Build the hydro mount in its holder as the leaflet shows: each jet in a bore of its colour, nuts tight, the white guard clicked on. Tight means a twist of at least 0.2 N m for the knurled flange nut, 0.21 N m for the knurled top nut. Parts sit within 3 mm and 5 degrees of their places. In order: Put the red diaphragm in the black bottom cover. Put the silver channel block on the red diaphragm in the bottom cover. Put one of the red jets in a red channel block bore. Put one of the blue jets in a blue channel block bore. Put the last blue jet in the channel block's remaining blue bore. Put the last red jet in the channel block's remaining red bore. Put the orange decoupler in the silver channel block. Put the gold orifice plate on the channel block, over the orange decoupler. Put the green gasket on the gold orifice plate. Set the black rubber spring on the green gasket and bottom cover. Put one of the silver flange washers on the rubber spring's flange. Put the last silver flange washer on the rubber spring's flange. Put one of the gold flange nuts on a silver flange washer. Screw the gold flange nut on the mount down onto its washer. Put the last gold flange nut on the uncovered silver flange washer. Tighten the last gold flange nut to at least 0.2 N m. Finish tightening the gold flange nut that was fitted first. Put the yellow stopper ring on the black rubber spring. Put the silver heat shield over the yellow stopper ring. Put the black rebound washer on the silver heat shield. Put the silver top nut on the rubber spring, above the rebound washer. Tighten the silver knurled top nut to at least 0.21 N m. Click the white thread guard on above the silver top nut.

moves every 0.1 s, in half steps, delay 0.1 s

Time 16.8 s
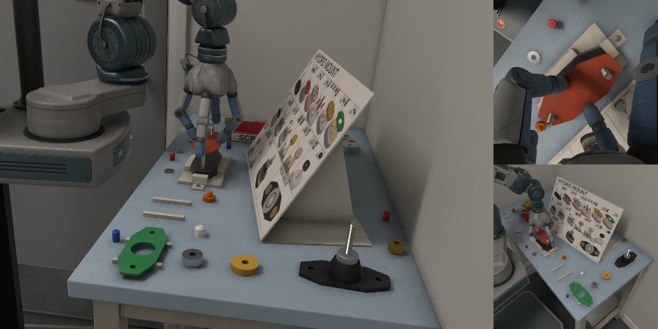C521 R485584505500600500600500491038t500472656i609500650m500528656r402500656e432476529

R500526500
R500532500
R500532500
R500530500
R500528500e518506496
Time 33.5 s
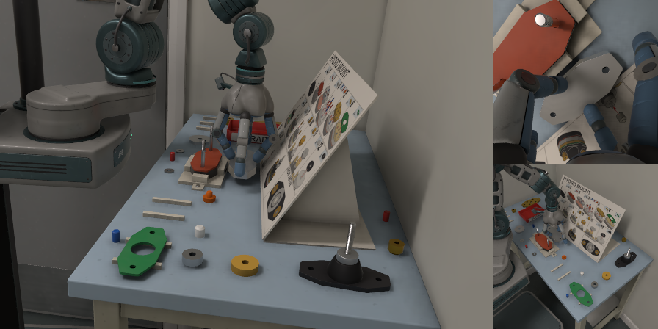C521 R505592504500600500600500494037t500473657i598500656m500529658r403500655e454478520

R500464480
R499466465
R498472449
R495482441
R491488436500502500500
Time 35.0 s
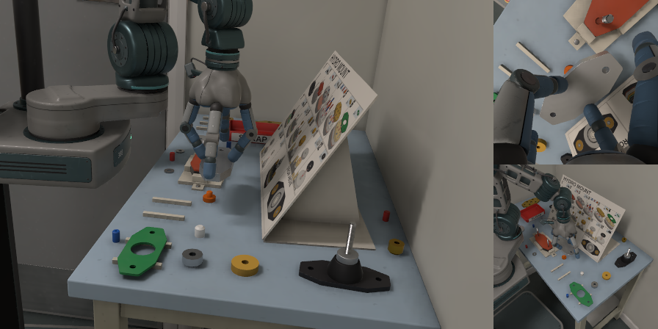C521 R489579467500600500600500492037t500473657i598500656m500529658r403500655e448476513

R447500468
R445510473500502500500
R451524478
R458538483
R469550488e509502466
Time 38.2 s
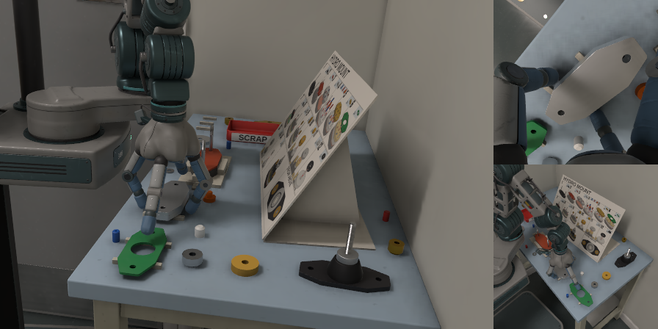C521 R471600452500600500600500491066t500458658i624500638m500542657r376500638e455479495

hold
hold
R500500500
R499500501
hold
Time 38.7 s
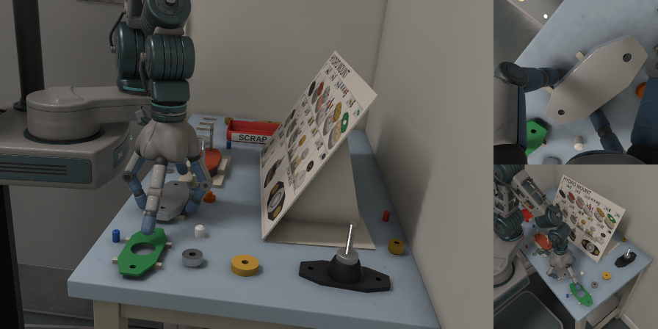C521 R471600452500600500600500491066t500457658i624500638m500542657r376500638e455479495

hold
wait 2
R497500500t500505500m500496500
hold
Rt500505500m500496500
Rt500505500m500496500
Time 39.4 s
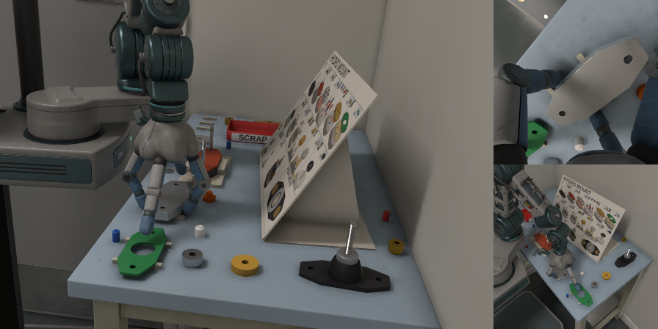C521 R471600452500600500600500491059t500462657i624500638m500539657r376500638e455479495

Rt500505500m500496500
Rt500500499m500499500
Rt500503499i499500501m500496499r501500501
Rt500504498i496500504m500494498r504500504
Rt500505499i494500505r506500505
Ri494500505r506500506
Ri495500504r505500504
Ri493500505r506500505
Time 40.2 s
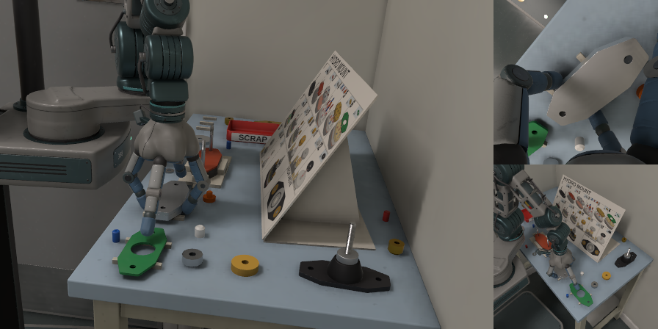C521 R471600452500600500600500491054t500464657i618500643m500537657r382500643e455479495

Ri493500505r504500503
hold
Ri494500504
hold
R501500499
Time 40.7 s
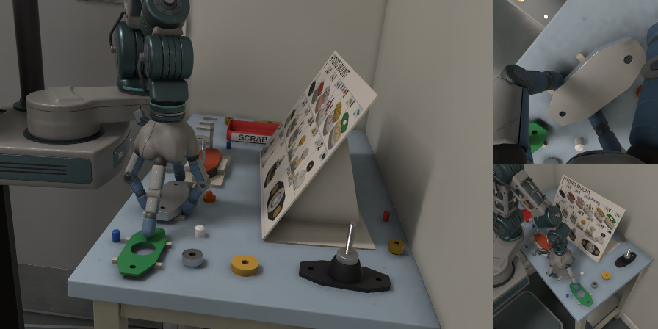C521 R471600452500600500600500491054t500464657i610500649m500537657r386500647e455479495

hold
hold
hold
R500496500
R500494500e494504508
R500492500e490502515
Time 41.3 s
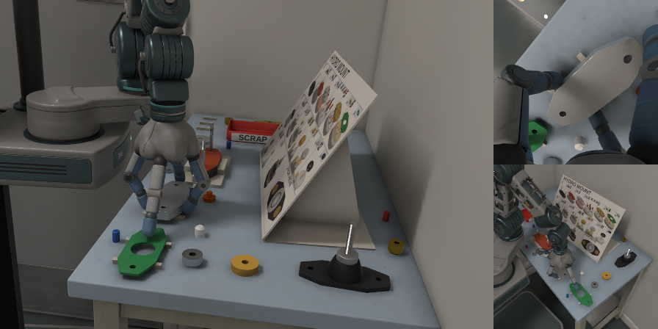C521 R471599452500600500600500491054t500464657i608500651m500537657r386500647e454479496

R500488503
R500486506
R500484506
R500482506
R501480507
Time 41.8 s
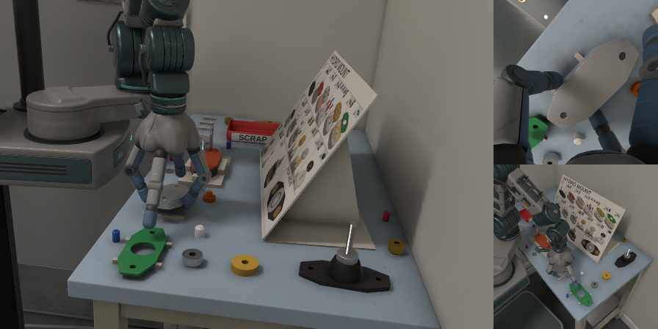C521 R471596453500600500600500491054t500464657i608500651m500538657r386500647e452479500

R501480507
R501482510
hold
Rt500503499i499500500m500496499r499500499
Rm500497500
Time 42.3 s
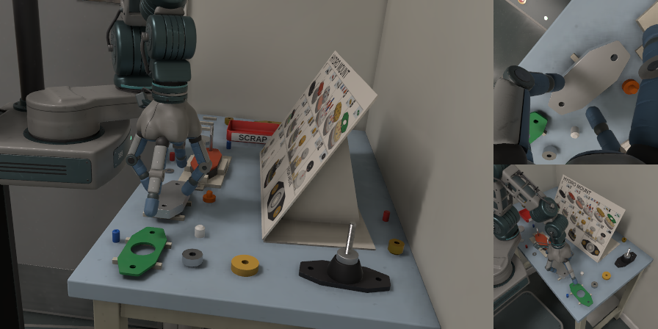C521 R471592455500600500600500491045t500468656i607500651m500533656r386500647e451478504

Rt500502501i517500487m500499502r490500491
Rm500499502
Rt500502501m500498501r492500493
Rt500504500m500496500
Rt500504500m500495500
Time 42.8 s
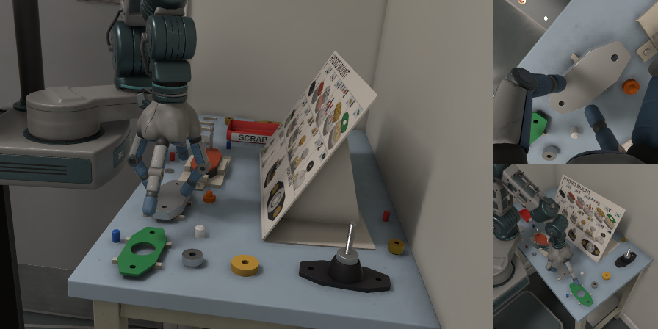C521 R471592455500600500600500491040t500471657i623500639m500530657r377500639e451478504

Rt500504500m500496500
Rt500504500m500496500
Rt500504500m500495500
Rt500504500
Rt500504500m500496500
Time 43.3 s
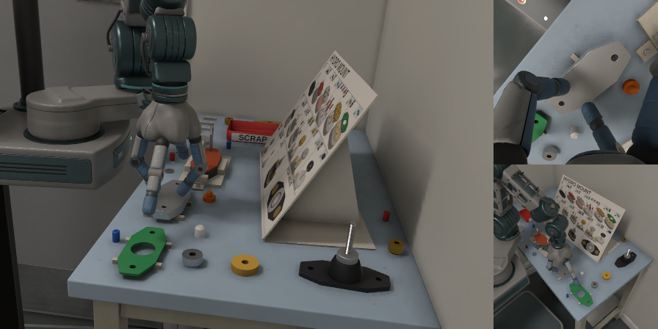C521 R471592455500600500600500491026t500478657i624500638m500523657r376500638e451478504

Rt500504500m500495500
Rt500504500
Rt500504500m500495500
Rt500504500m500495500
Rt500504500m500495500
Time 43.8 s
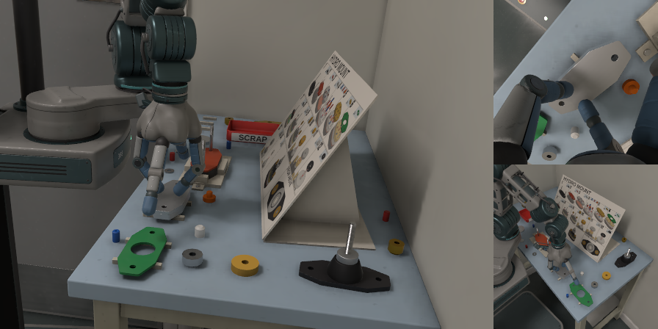C521 R471592455500600500600500491013t500484657i624500638m500517657r376500638e451478504

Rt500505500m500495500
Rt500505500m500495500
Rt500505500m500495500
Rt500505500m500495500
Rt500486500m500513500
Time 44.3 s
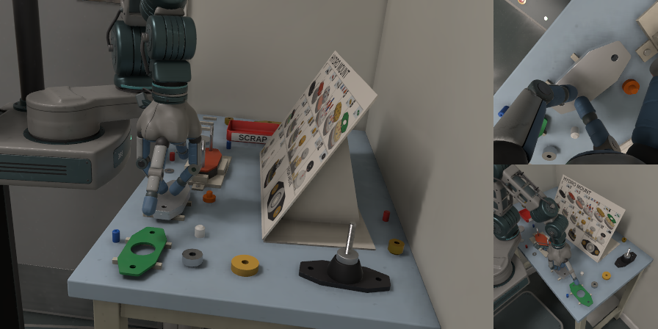C521 R471592455500600500600500491000t500491657i624500638m500510658r376500638e451478504

Rt500478499m500526500
Rt500474500m500531500
Rt500478500
hold
hold
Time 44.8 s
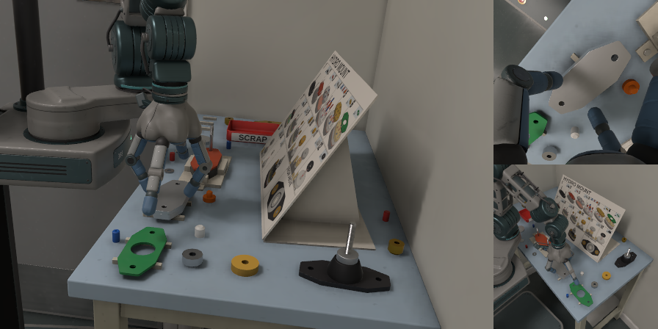C521 R471592455500600500600500491062t500460657i624500638m500540658r376500638e451478504

Rt500498500
hold
R500508497
R500524489
R502534487
R500534492
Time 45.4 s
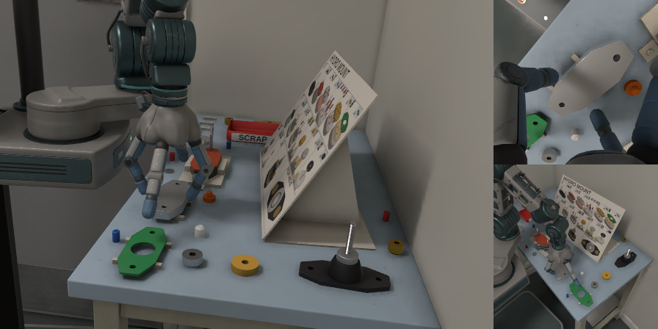C521 R471595454500600500600500491065t500458657i624500638m500542658r376500638e452479501

R500526500
R500512500
hold
hold
hold
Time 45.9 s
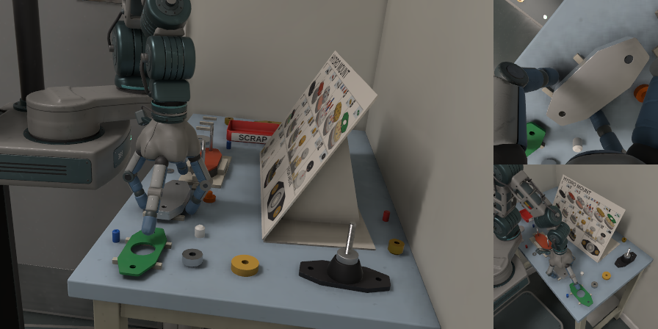C521 R471600453500600500600500491065t500458657i624500638m500542658r376500638e454480496

Rt500505500m500494500
hold
Rt500505500m500494500
Rt500505500m500494500
Rt500502500m500496499
Rt500505498i497500503m500490497r503500503
Rt500510496i493500506m500484494r507500506
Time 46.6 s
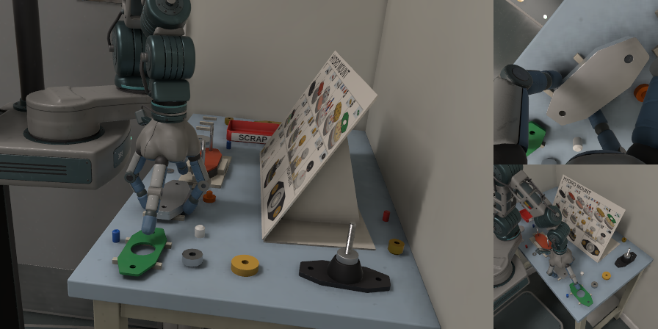C521 R471600453500600500600500491055t500463658i624500638m500537658r376500638e454480496

Rt500511496m500482493
Rt500512496i493500505m500481493r507500505
Ri493500505r507500505
R500498500i493500505r507500505
R500496500i493500505r507500505
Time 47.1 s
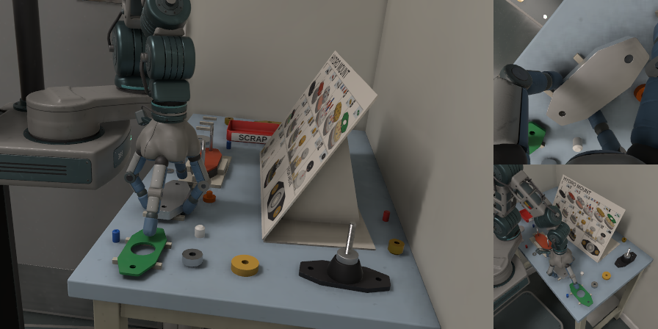C521 R471600453500600500600500491052t500464657i615500645m500536658r385500645e454480496

R500494500i493500505r507500505
R499492501i493500504r507500504
R500488503i493500504r507500504
R500484506i493500504r506500503
R500482506i493500504r506500503
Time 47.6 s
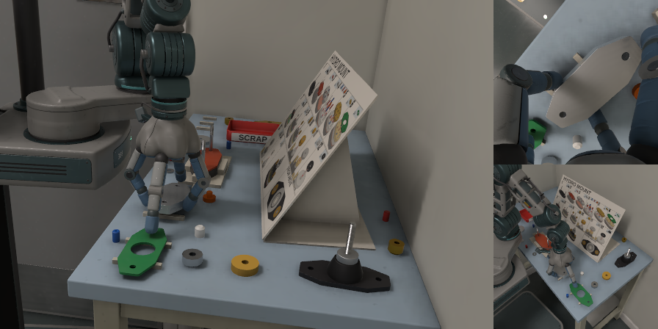C521 R471598453500600500600500491052t500464657i604500653m500536658r396500653e453479499

R501488504
Rr504500502
R500498500
hold
hold
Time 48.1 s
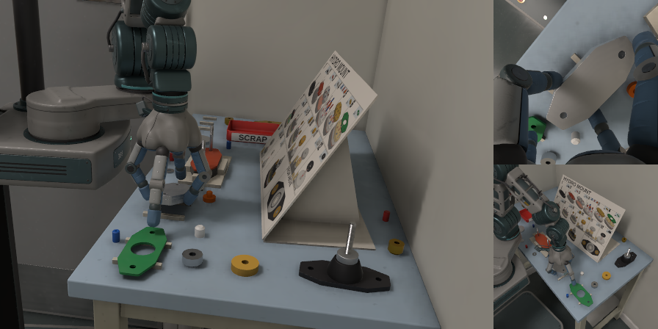C521 R471596454500600500600500491052t500464657i598500656m500536658r402500655e453479500

R500484506e499488504
R501470513
R503462523
R503462528501500501500
R504460533
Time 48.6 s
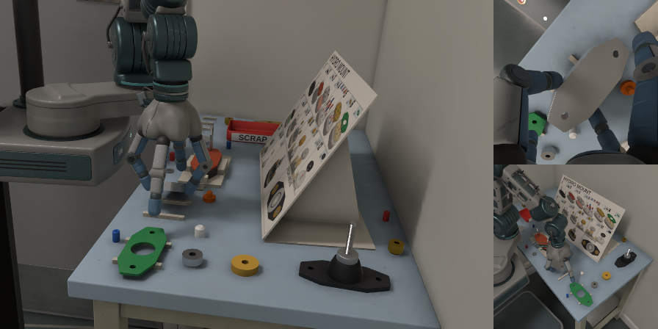C521 R472590457500600500600500491052t500464657i598500656m500536658r402500656e450476507

R504464535
R504470535
R504478533
R501488518
R500496508
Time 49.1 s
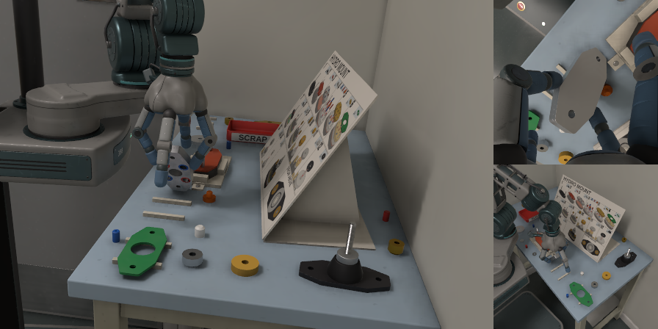C521 R473582466500600500600500491052t500464657i598500656m500536658r402500656e445475518

R500498500
hold
hold
R500486500
R500474497
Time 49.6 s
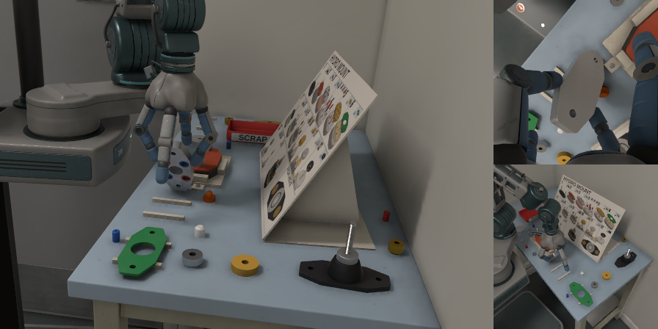C521 R473581466500600500600500491052t500464657i598500656m500536658r402500656e444475518

R499466490
R497466480
R496476467
R496490459
R496498453
